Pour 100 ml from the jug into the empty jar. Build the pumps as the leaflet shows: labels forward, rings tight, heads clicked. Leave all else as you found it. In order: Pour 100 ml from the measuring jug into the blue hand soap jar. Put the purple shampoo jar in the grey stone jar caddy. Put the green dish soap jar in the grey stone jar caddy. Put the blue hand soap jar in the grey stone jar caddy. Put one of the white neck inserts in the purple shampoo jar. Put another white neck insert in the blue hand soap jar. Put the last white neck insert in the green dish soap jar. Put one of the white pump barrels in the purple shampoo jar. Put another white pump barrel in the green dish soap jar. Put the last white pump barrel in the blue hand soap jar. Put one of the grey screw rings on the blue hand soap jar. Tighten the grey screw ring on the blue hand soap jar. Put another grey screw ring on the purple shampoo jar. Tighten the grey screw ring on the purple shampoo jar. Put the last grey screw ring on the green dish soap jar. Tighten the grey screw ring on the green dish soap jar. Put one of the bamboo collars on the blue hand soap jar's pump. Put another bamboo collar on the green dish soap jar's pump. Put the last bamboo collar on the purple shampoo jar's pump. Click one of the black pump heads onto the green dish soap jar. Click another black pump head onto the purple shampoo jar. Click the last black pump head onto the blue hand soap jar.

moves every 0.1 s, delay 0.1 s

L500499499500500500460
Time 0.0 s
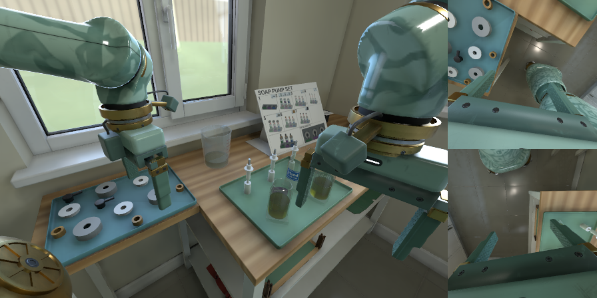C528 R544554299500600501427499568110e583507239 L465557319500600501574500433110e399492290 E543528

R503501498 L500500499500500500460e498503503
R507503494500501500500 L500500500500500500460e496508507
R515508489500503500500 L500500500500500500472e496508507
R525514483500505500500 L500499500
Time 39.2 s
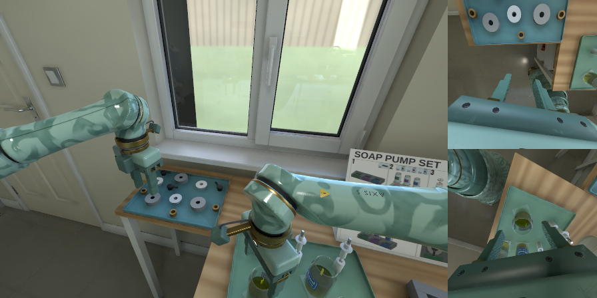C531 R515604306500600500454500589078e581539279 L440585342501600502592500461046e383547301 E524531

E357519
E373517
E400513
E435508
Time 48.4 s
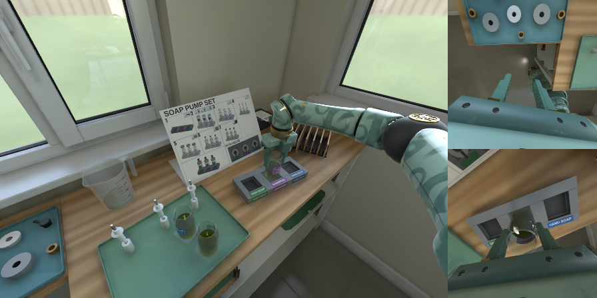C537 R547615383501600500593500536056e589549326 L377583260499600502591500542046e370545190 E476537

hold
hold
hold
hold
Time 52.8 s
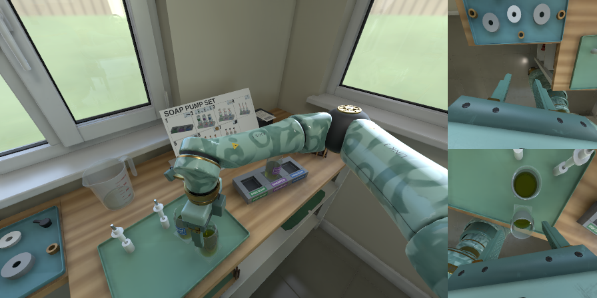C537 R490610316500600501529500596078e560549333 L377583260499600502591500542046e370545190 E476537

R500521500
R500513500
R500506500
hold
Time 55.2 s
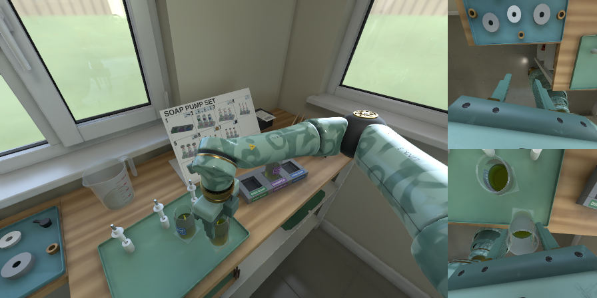C537 R499609319499600501559500581056e570550332 L377583260499600502591500542046e370545190 E476537

R529496525500530500500
R524497531500531499500
R521497535500532499500
R518497537501531500500
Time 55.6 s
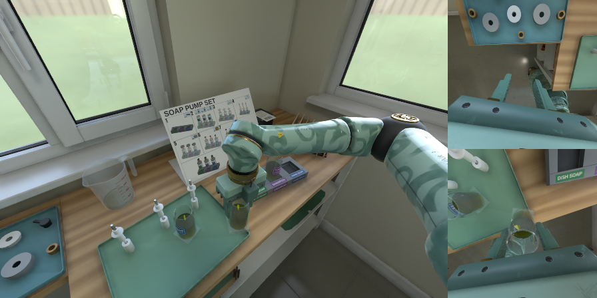C537 R512607330500600500589500546056e584550328 L377583260499600502591500542046e370545190 E476537

R516497538501531500500
R514497538501531500500
R513496539500532500500
R513496539500531500500
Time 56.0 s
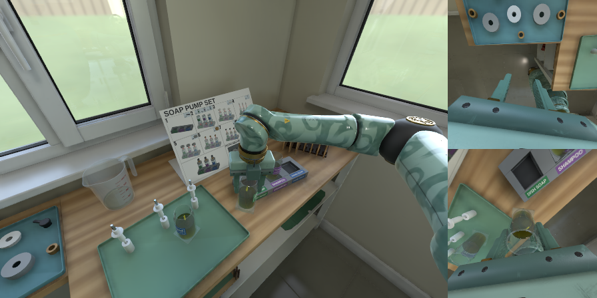C537 R519607347500600501600500500056e588551326 L377583260499600502591500542046e370545190 E476537

R512496540501531500500
R511498538501531500500
R509501534501528500500
R507505528501523500500
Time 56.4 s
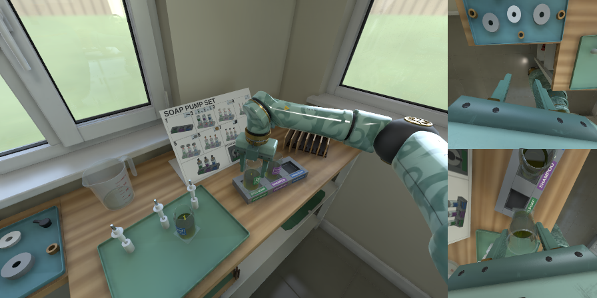C537 R525606364500600500589500455056e586551327 L377583260499600502591500542046e370545190 E476537

R505507517500516500500
R502508507500508500500
R500505502501503499500
hold
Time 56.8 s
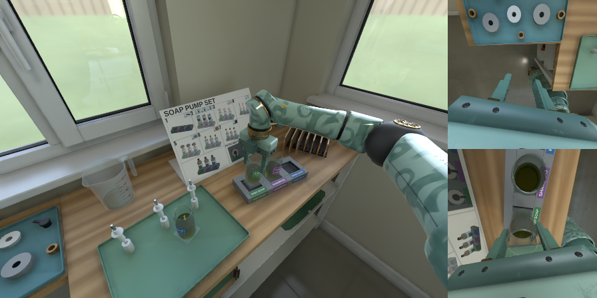C537 R527609372500600500575500434056e584553328 L377583260499600502591500542046e370545189 E476537

R500499499500500500500
hold
hold
hold
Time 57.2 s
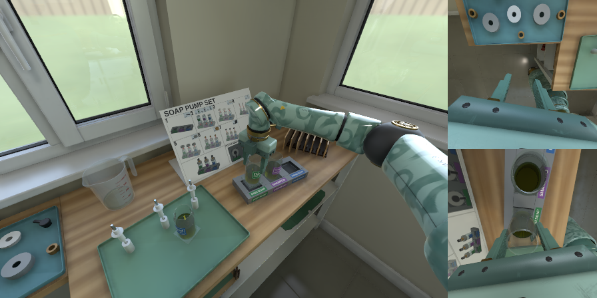C537 R527610372501600501574500433056e583554328 L377583260499600502591500542046e370545190 E476537

hold
R500499499
R500501499500499500500
R500503499
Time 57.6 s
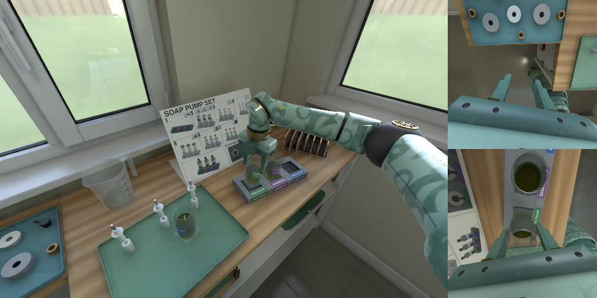C537 R527610372501600501574500433056e583554328 L377583260499600502591500542046e370545190 E476537

R500504499
R500504499
R500504499
R500503500
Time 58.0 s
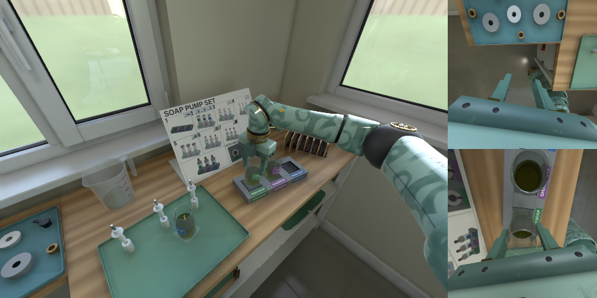C537 R527612372501600501575500434056e583555328 L377583260499600502591500542046e370545190 E476537

R500504500
R500504499
R500504499
R500503499
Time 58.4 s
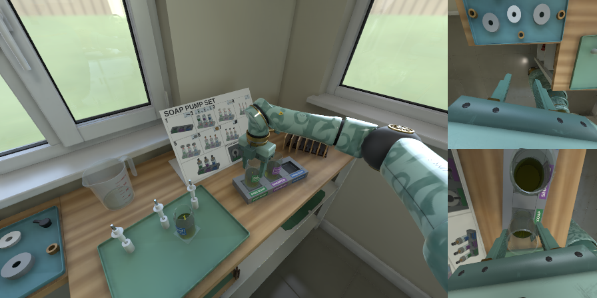C537 R527614372501600501575500434056e583556328 L377583260499600502591500542046e370545190 E476537

R500502500
R500501500
hold
hold
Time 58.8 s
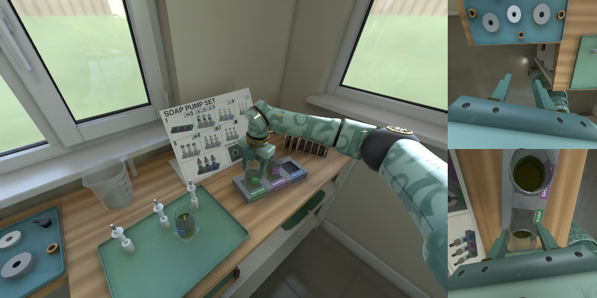C537 R527616372501600501575500434056e583556328 L377583260499600502591500542046e370545190 E476537

R500499500
hold
hold
hold
